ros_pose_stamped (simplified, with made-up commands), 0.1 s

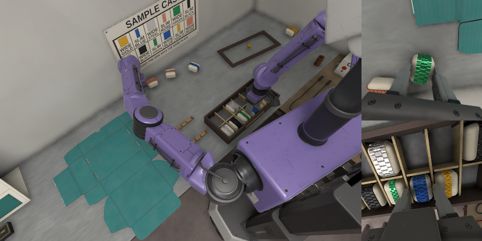R 319 -116 58, -1 1 -100, 19 -98 -1, 47. L 689 298 42, 7 1 -100, 15 99 2, 43. Base. Camera -12 357 846, 48 -17 -86, -48 -87 -10
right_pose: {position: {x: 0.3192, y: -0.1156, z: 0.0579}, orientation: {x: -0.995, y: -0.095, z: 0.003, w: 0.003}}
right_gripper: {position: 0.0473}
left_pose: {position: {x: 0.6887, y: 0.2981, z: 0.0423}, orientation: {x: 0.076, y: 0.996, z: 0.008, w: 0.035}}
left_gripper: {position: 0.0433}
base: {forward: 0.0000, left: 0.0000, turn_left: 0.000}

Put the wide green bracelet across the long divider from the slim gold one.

right_pose: {position: {x: 0.3192, y: -0.1169, z: 0.0728}, orientation: {x: -0.995, y: -0.095, z: 0.002, w: 0.003}}
left_pose: {position: {x: 0.6888, y: 0.2982, z: 0.0611}, orientation: {x: 0.076, y: 0.996, z: 0.008, w: 0.035}}
left_gripper: {position: 0.0300}
